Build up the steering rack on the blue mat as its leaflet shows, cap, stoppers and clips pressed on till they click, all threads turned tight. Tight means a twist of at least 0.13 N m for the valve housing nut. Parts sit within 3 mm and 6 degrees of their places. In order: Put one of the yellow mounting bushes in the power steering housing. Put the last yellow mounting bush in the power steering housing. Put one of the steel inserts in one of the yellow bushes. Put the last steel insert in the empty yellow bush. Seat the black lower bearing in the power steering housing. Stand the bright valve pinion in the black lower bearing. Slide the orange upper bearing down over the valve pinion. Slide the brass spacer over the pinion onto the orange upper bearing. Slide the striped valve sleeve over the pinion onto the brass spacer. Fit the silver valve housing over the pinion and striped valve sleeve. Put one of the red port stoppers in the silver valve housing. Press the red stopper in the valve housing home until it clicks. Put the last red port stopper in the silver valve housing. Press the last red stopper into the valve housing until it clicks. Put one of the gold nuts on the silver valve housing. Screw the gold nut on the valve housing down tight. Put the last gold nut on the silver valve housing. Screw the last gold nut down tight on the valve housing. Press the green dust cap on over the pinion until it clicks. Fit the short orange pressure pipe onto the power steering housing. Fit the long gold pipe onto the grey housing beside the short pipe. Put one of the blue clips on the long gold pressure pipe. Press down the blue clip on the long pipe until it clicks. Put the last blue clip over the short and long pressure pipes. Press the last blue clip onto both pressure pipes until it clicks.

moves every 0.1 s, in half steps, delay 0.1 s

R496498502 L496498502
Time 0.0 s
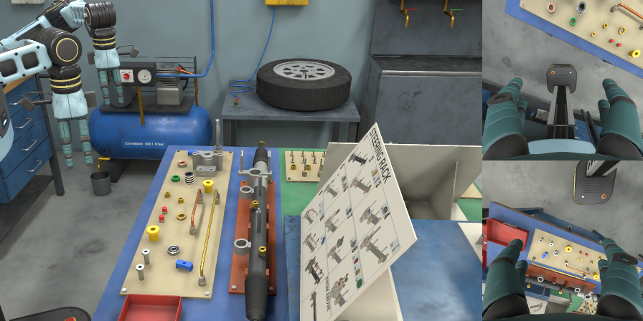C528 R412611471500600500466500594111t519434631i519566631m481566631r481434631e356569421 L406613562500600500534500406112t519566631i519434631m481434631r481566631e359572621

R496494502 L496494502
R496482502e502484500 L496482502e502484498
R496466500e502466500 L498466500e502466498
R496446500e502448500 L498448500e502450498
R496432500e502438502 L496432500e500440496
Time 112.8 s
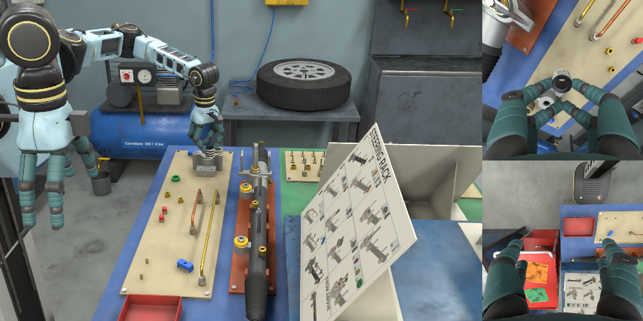C528 R439586386500600500505500600111t519434631i519566631m481566631r481434631e367544361 L474655563499600500416499445024t519519630i519479631m481495626r481506626e410585602

L611416471501512498500
L612422469500512497500
L615434469500514497500
L612448469500514497500
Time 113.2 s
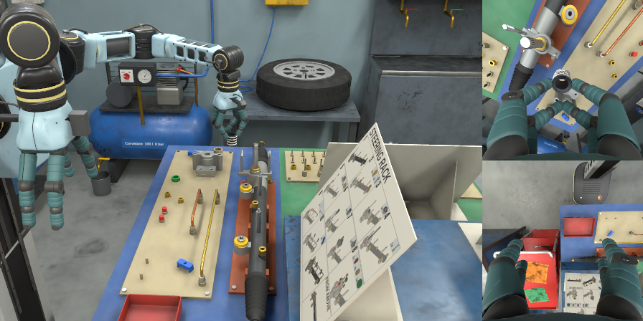C528 R438586386500600500505500600111t519434631i519566631m481566631r481434631e367544362 L493641558499600500413499451024t519519630i519479631m481495626r481506626e424585595

L592474474501512498500
L565498480501508498500
L537510489
hold
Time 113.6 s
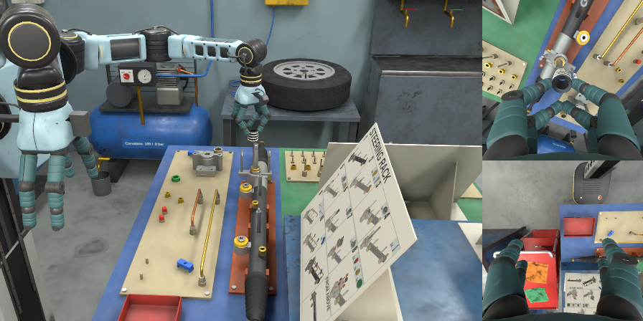C528 R439586385500600500505500600111t519434631i519566631m481566631r481434631e367545362 L508637554499600500410499457024t519519630i519479631m481495626r481506626e437584585

hold
hold
L497500500
hold
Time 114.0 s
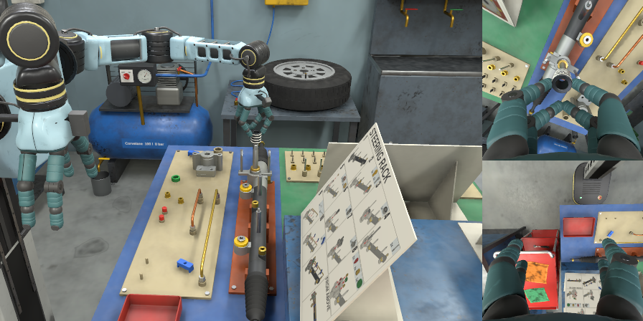C528 R438586386500600500505500600111t519434631i519566631m481566631r481434631e367545362 L509638553500600500410500457024t519519630i519479631m481495626r481506626e438585583

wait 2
L497498500500500497500
L494500501498500496500
L493502499
L493508499500500497500
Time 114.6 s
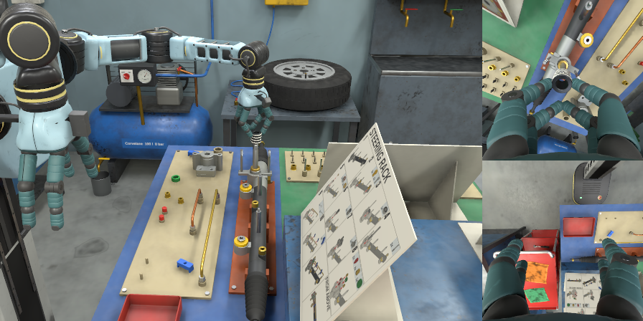C528 R439586386500600500505500600111t519434631i519566631m481566631r481434631e367545361 L509638553501600500410501457024t519519630i519479631m481495626r481506626e438585584

L496510499
L497514500
L499514502
hold
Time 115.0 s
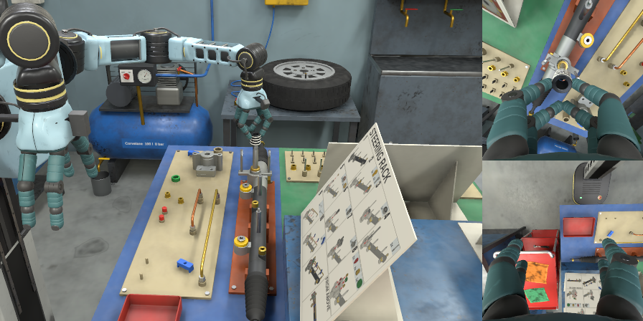C528 R438586386500600500505500600111t519434631i519566631m481566631r481434631e367545361 L508640553502600500410502457024t519519630i519479631m481495626r481506626e437586584

L497504500
hold
hold
L497522500
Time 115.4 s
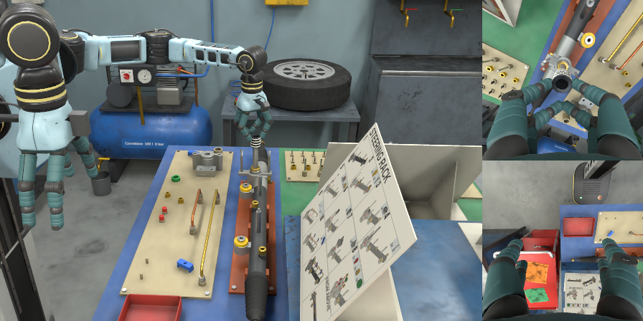C528 R438586386500600500505500600111t519434631i519566631m481566631r481434631e367545361 L509641553502600500410502457024t519519630i519479631m481495626r481506626e437586584

L497544500
L497562500
L497564500
L497558500
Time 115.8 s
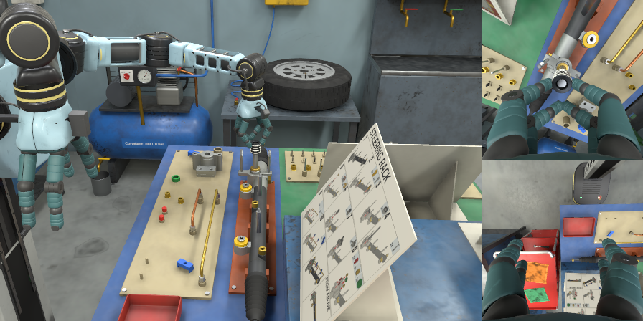C528 R438586386500600500505500600111t519434631i519566631m481566631r481434631e367545361 L509648553502600500410502457024t519519630i519479631m481495626r481506626e437588584

L497552500
L497540500
L497532500
L497524500
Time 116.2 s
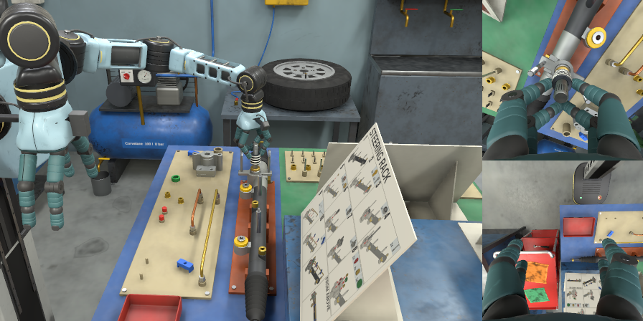C528 R438586386500600500505500600111t519434631i519566631m481566631r481434631e367545361 L509656553502600500410501457024t519519630i519479631m481495626r481506626e437591583

L497520500
hold
hold
hold
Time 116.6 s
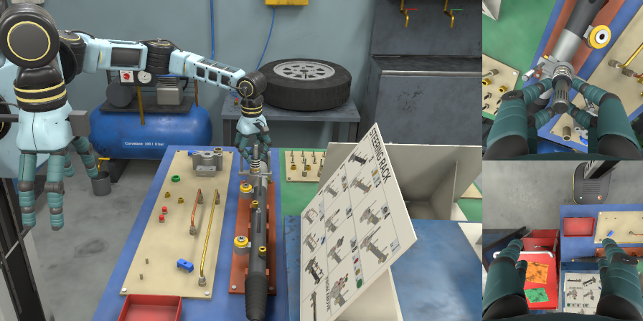C528 R438586386500600500505500600111t519434631i519566631m481566631r481434631e367545361 L509659553502600500410502457024t519519630i519479631m481495626r481506626e437592582

L497498500t500487496i500522492m500508496r500491496
L500492500t500496499i500508498m500503499r500497499
L500468500t500501500i500499500m500499500r500501500
L496442502500498500500t500503500i500497500m500497500r500503500
L483416512500488500500t500505500i500495500m500495500r500505500
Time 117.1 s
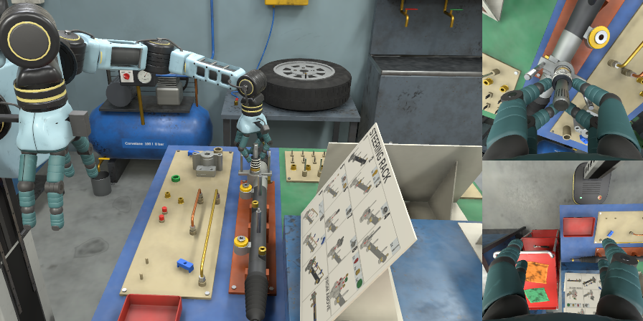C528 R439586386500600500505500600111t519434631i519566631m481566631r481434631e367545361 L509657553502600500410502457027t519521631i519478631m481493627r481507627e437592583

L466408526500474500500t500511500i500490500m500483503r500516503
L440432549499454502500t500508500i500494500m500482504r500518504
L418468570499434502500t500504500m500484503r500516503
L404508582499422502500m500490502r500510502
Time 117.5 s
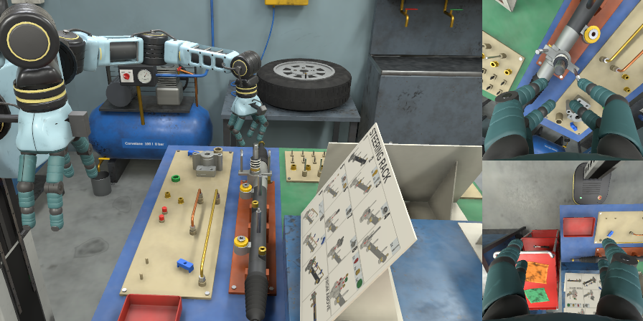C528 R438586385500600500505500600111t519434631i519566631m481566631r481434631e367545361 L505646556502600500415502448042t519529631i519471631m481481629r481519629e433588588

L397538587500418503500m500494501r500506501
L398558585499418504500
L401570582499420504500
L403578579497424503500
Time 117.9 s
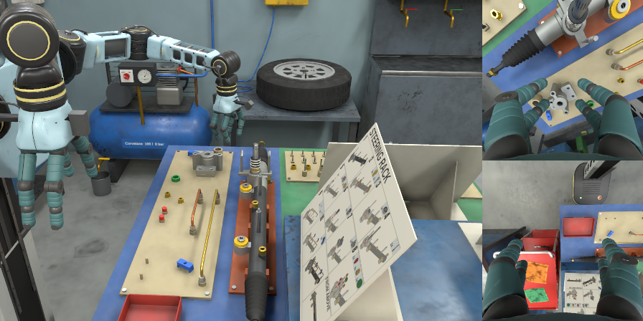C528 R438586386500600500505500600111t519434631i519566631m481566631r481434631e367545361 L488650571502600500448501414043t519529631i519470631m481471631r481529631e419586598

L409582575499428502500
L424576562499440502500
L441564548500454500500
L462542528500472500500
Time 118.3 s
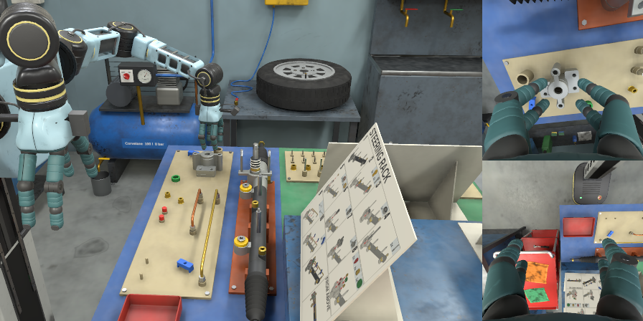C528 R438586386500600500505500600111t519434631i519566631m481566631r481434631e367545361 L475663582500600500483500401043t519529631i519470631m481471631r481529631e406585604

hold
hold
hold
hold
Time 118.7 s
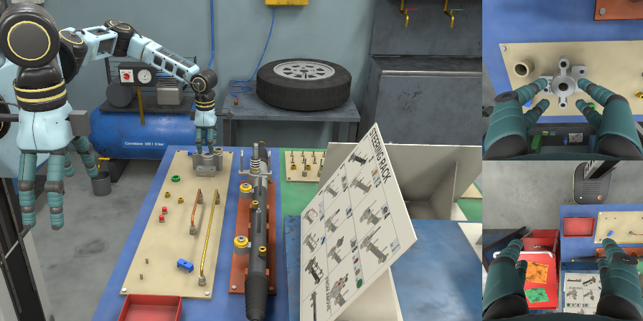C528 R439586386500600500505500600111t519434631i519566631m481566631r481434631e367544361 L472667585501600500492500400043t519529631i519470631m481471631r481529631e403584604

hold
L498516499
L500532497
L500542497
L498540499
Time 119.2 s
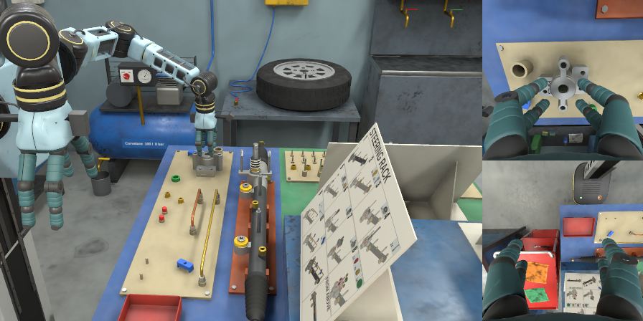C528 R438586386500600500505500600111t519434631i519566631m481566631r481434631e367544361 L472670584500600500492500400043t519529631i519470631m481471631r481529631e404585604

L498528499500502500500
hold
hold
L497500500500500500500
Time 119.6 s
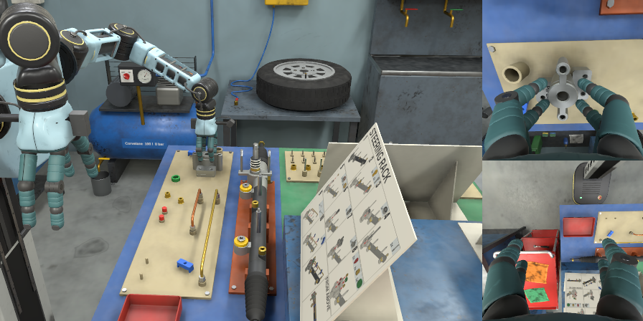C528 R438586386500600500505500600111t519434631i519566631m481566631r481434631e367544361 L472674584500600500492500400043t519529631i519470631m481471631r481529631e405586604

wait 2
L498500499t500494500i500506500m500506500r500494500
Lt500488500i500512500m500512500r500488500
Li500512500
Lt500494498i500511497m500510497r500490497
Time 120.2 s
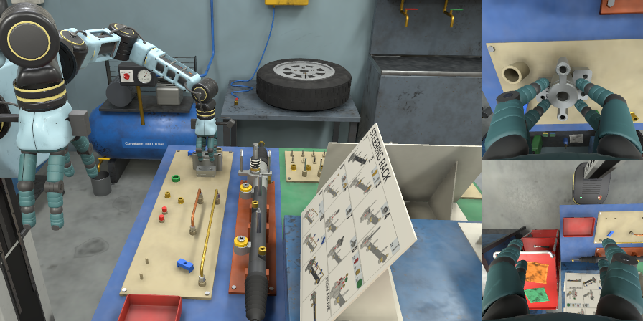C528 R438586386500600500505500600111t519434631i519566631m481566631r481434631e367544361 L472674584500600500492500400034t519524631i519475631m481475631r481525631e406587604

Lt500488495i500520492m500521491r500479491
Lt500481491i500531484m500532483r500468484
Lt500481491
L498498499t499482492m500530485
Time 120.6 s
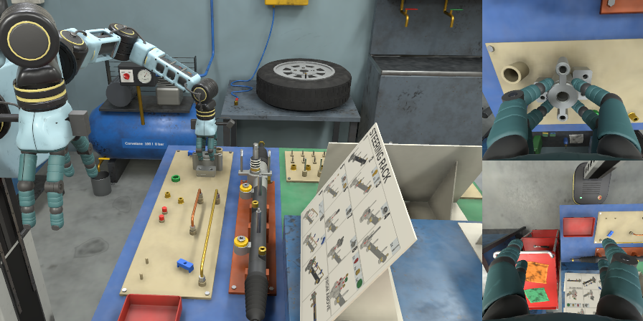C528 R438586386500600500505500600111t519434631i519566631m481566631r481434631e367544361 L472675584500600500492500400024t519520630i519480631m481479630r481521631e406587604

Li500528486
Lt499483493
L498496499t499486494i500525488m500526488r500473487
L498492499t499487496i500523490m500524490r500475489
L500470497500496500500
L504446495500488500500t499487495m500525489
L510422488500470500500t499484493i500526487m500528486r500471486
L516406480500454500500t499481492i500530485m500531484r500468483
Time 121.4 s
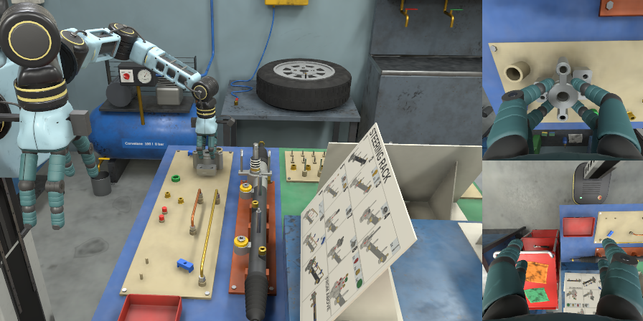C528 R439586386500600500505500600111t519434631i519566631m481566631r481434631e367545362 L473672584500600500494500400022t520519630i519481630m481480630r481520630e405586604

L523404475500438500500t499479491i500533482m500535481r500465480
L529408470500428500500
L533418468500422500500t499480491
L532428467500418500500e533496491
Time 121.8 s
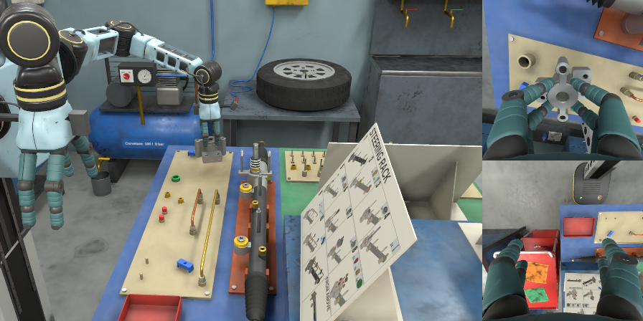C528 R438586386500600500505500600111t519434631i519566631m481566631r481434631e367544362 L476658581500600500522500403021t520518629i519481630m481481630r481520630e405584604

L533434468500416500500e534496489
L533438465500416500500e538496487
L533442465500414500500
L534444464500414500500
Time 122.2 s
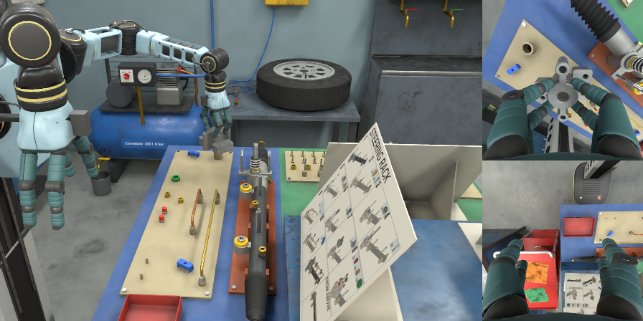C528 R439586386500600500505500600111t519434631i519566631m481566631r481434631e367544361 L482648576500600500562500422022t520518629i519481630m481481630r481520630e410583602

L534448464500412500500
L536450465500412500500
L536452465500412500500
L536454465500412500500
